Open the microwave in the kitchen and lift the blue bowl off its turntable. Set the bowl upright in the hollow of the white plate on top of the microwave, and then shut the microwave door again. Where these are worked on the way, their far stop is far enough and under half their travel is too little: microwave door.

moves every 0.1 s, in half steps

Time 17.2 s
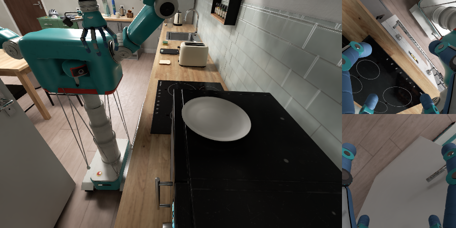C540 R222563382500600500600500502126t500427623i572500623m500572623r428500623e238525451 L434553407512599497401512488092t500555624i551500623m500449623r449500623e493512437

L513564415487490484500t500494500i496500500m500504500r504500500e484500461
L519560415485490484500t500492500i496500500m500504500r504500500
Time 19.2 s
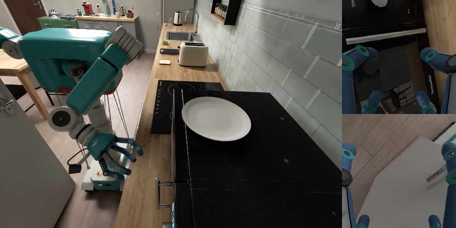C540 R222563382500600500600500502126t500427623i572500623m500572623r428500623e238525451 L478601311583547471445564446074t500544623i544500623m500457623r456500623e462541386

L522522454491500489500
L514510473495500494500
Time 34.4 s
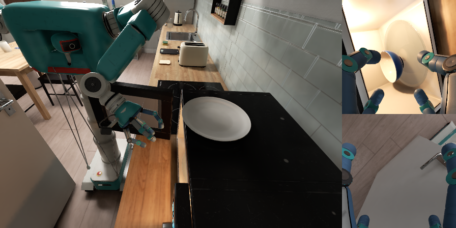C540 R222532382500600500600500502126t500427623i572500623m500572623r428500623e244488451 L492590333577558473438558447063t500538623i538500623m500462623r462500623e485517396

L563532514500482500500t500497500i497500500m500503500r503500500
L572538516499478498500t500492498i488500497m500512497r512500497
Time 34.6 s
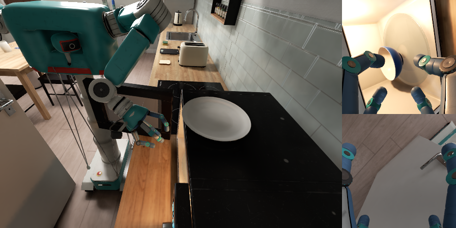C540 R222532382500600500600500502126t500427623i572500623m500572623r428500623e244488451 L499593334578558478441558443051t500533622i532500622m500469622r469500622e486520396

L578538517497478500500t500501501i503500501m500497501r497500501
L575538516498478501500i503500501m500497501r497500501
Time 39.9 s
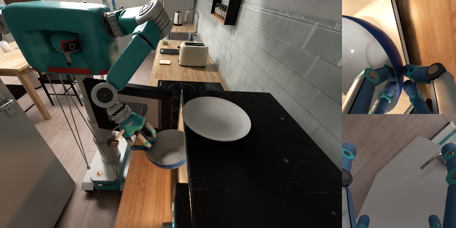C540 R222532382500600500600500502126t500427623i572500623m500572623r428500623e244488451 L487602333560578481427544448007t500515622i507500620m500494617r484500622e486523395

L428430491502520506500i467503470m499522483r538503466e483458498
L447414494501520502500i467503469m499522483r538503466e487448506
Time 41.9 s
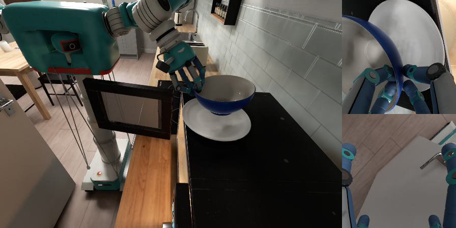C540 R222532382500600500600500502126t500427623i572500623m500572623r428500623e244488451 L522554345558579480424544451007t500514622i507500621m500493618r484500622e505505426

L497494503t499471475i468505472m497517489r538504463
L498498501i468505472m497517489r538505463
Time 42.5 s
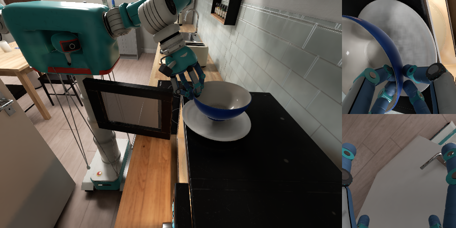C540 R222532382500600500600500502126t500427623i572500623m500572623r428500623e244488451 L522558345549586482420536452007t500514622i507500621m500493618r484500621e505506425

L500512503504500512500t499471475i469506473m497516490r538505462
L498510501t499471475i469506473m497515491r538505462
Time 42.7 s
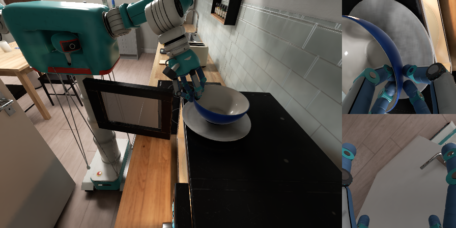C540 R223532382500600500600500502126t500427623i572500623m500572623r428500623e244488451 L522560345543589484418532453007t500514622i507500621m500493618r484500621e505507425

Lt499471475i469506473m497515491r538505462
L500498503t499471475i469506474m497515491r538505462
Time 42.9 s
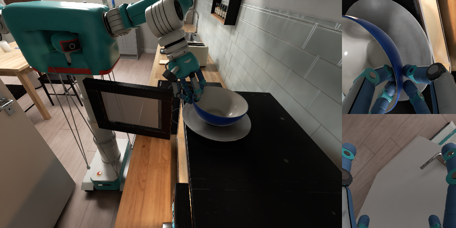C540 R222532382500600500600500502126t500427623i572500623m500572623r428500623e244488451 L522561345543589484418532453007t500514622i507500621m500493618r484500621e505507425

Lt499471475i469507474m497514492r538505462
Li469507474m497514492r538505462
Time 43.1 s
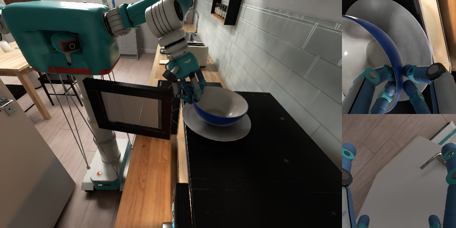C540 R222532382500600500600500502126t500427623i572500623m500572623r428500623e244488451 L522562345543589484418532453007t500514622i507500621m500493618r484500621e505507425

L498496501500500500500t499476482i475503481m498511494r533502472
L498494501t500491495i491502495m499504498r513502493
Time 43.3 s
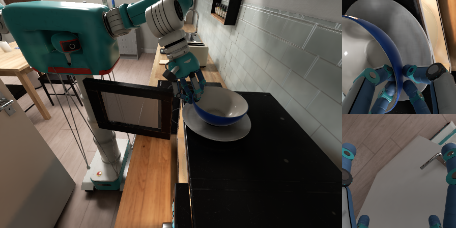C540 R222532382500600500600500502126t500427623i572500623m500572623r428500623e244488451 L522562345543589484417532453007t500514622i507500621m500493618r484500621e505507425

Lt500501500i501500500m500499500r499500500
Lt500502500i502500500m500498500r498500500
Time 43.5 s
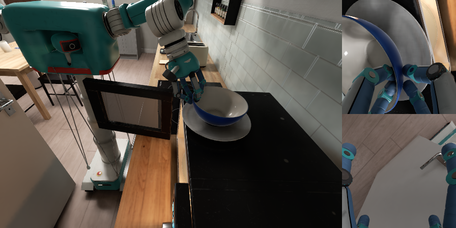C540 R222532382500600500600500502126t500427623i572500623m500572623r428500623e244488451 L522561345543589484417532453009t500515622i508500621m500493618r483500622e505507425

Lt500503500i503500500m500497500r497500500
L500496503t500503500i504500500m500496501r497500500
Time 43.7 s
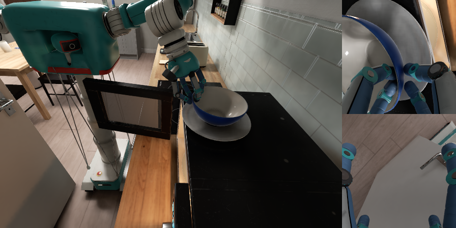C540 R222532382500600500600500502126t500427623i572500623m500572623r428500623e244488451 L522561345543589484417532453012t500517622i510500621m500491618r481500622e505507425

L498492504t500514501i520500501m500482503r488500500
L494480505t500514501i520500501m500482504r486500500
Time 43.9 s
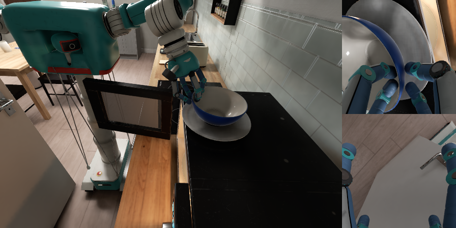C540 R222532382500600500600500502126t500427623i572500623m500572623r428500623e244488451 L522561345543589484418532453021t500521622i514500622m500487620r477500622e505507425

L485464507t500508500i515500501m500485503r490500500
L479450509t500502500i507500501m500492502r497500501
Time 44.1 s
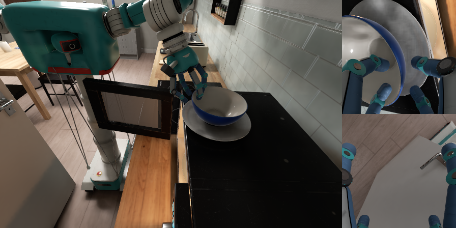C540 R222532382500600500600500502126t500427623i572500623m500572623r428500623e244488451 L520557345543589484418532453042t500530623i527500622m500475622r469500622e505506426

L478444510m500496501r501500501
L479448509
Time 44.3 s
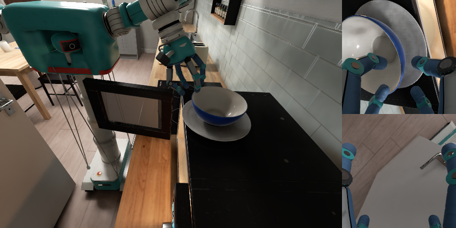C540 R222532382500600500600500502126t500427623i572500623m500572623r428500623e244488451 L518552346543589484418532453044t500530623i529500623m500472623r469500623e505505426

L483456508m500498500r502500500e493482503
L491474505r501500500
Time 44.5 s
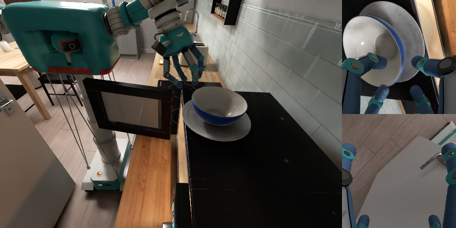C540 R222532382500600500600500502126t500427623i572500623m500572623r428500623e244488451 L516547347543589484417532453045t500530623i529500623m500471623r470500623e504503427

L497490503
hold
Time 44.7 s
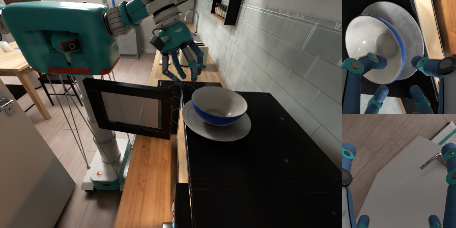C540 R222532382500600500600500502126t500427623i572500623m500572623r428500623e244488451 L515546347543589484417532453046t500530623i529500623m500470623r470500623e504502427

hold
hold
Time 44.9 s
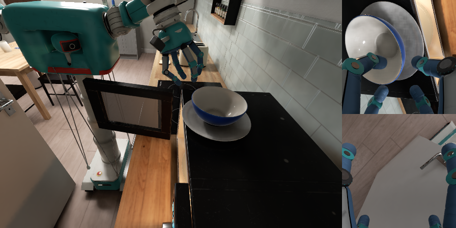C540 R222532382500600500600500502126t500427623i572500623m500572623r428500623e244488451 L515546347543589484417532453046t500530623i529500623m500470623r470500623e504502427

hold
L488504517499500506500t500492500i492500500m500508500r509500500
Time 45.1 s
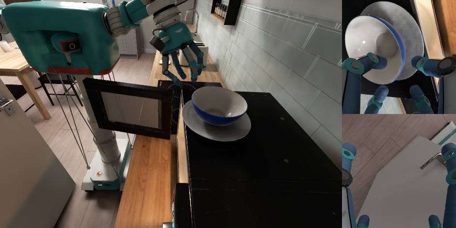C540 R222532382500600500600500502126t500427623i572500623m500572623r428500623e244488451 L515546347543589484417531453046t500530623i529500623m500470623r470500623e504502427

L476510537500498513500t500489500i488500500m500511500r512500500
L464516557499496518500t500489500i488500500m500511500r512500500
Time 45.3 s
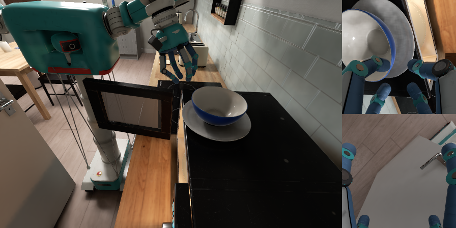C540 R222532382500600500600500502126t500427623i572500623m500572623r428500623e244488451 L512548352538591484416527452031t500522623i522500623m500477623r478500624e505503430

L454522571500496523500t500489500i489500500m500512500r511500500
L446526582503494526500t500492497i488500495m500512496r513500495
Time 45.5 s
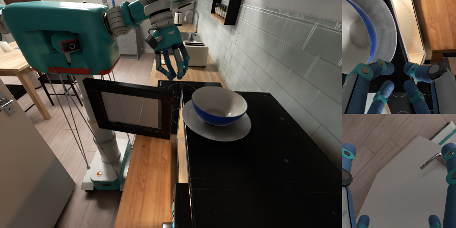C540 R222532382500600500600500502126t500427623i572500623m500572623r428500623e244488451 L506551360530594485415519451019t500516623i516500623m500483623r483500624e508505436

L442530588507494528500t500498500i497500500m500502500r504500500
L441530586507494528500t500496498i492500497m500507497r508500497
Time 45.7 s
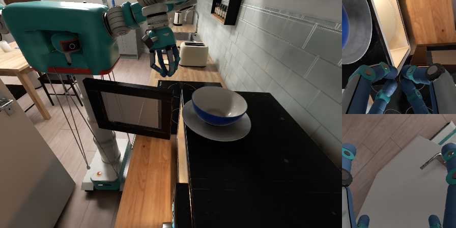C540 R222532382500600500600500502126t500427623i572500623m500572623r428500623e244488451 L500555369521597487414512450014t500514622i512500622m500487622r488500622e511507442

L440532588509494526500t500487493i481500489m500519489r519500489
L441532589510492525500t500499500i498500499m500502499r502500499
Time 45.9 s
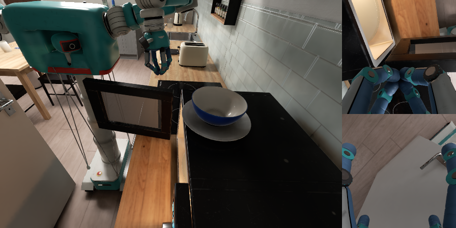C540 R222532382500600500600500502126t500427623i572500623m500572623r428500623e244488451 L495557376514598489415507448005t500510620i507500620m500492620r493500620e513510449

L442536588515492524500t500494497i490500494m500510494r511500494
L446542580518492522500t500504504i507500504m500495504r493500504
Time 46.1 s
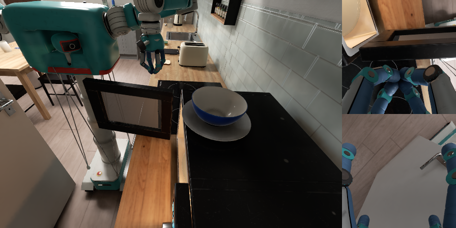C540 R222532382500600500600500502126t500427623i572500623m500572623r428500623e244488451 L487563388504600496416501446004t500509620i506500619m500492619r494500620e514512454

L451550570521492519500t500501501i500500501m500500501r500500501
L453558553518492516500t500504502i507500503m500496503r493500503
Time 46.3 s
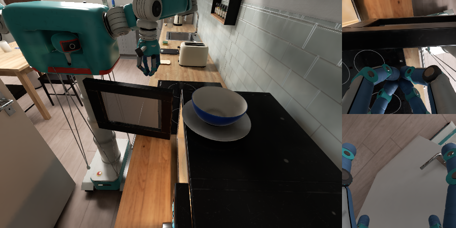C540 R222532382500600500600500502126t500427623i572500623m500572623r428500623e244488451 L481569395497600503418499443008t500511622i508500621m500490622r492500621e515514457

L456562538513494513500t500502501
L460562527508498509500
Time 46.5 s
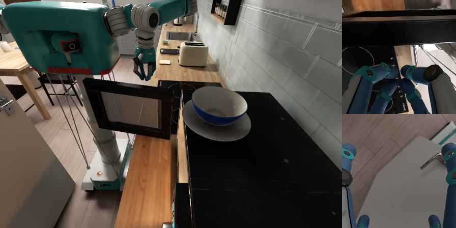C540 R222532382500600500600500502126t500427623i572500623m500572623r428500623e244488451 L476576398493600507419498441011t500513623i512500622m500488623r488500622e515514457

L465556518505500506500i502500501m500498501
L474542503
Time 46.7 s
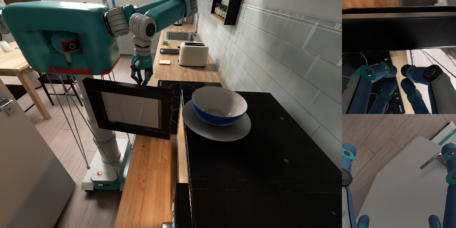C540 R222532382500600500600500502126t500427623i572500623m500572623r428500623e244488451 L473582400491599509419498442012t500513623i513500623m500487623r487500623e515514455

L486526489498498501500
L497510471495498497500
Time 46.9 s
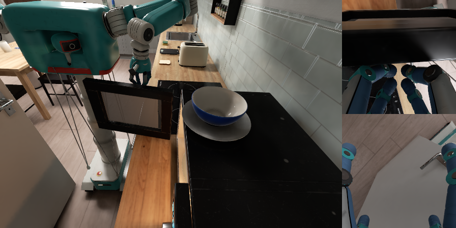C540 R222532382500600500600500502126t500427623i572500623m500572623r428500623e244488451 L472584398491599508419498441013t500513623i512500623m500487623r487500623e515514453

L506500457492500493500e492486465
L506498444490500490500
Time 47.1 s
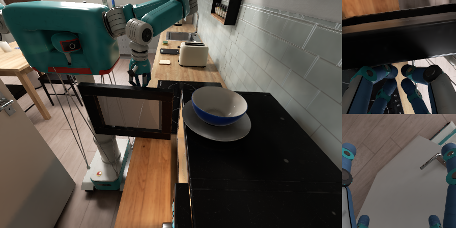C540 R222532382500600500600500502126t500427623i572500623m500572623r428500623e244488451 L472584393494600504419498441013t500513623i511500622m500487623r487500623e514513449

L505498437489500486500i503500501
L503500433489500483500
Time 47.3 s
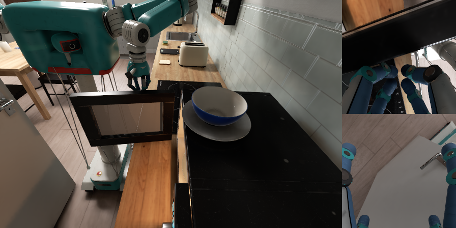C540 R222532382500600500600500502126t500427623i572500623m500572623r428500623e244488451 L473584386500600500419500441013t500513623i512500623m500487623r487500623e513511444

L502498429488500482500i503500501
L505496424488500479500
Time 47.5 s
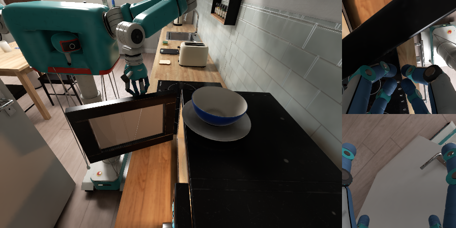C540 R222532382500600500600500502126t500427623i572500623m500572623r428500623e244488451 L473584378507600496420503441013t500513623i514500623m500487623r487500623e511509437

L510498417488500476500i501500500e465482425
L517498409490500472500i500500501
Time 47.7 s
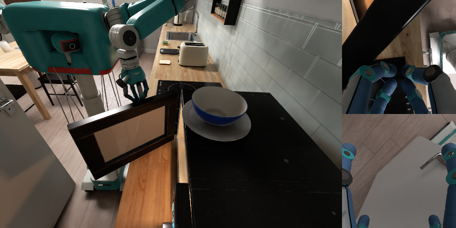C540 R222532382500600500600500502126t500427623i572500623m500572623r428500623e244488451 L475584368517598492420509440013t500513623i513500623m500487623r487500623e507507429

L523498401489500468500i500500501
L529500399489498468500i500500501
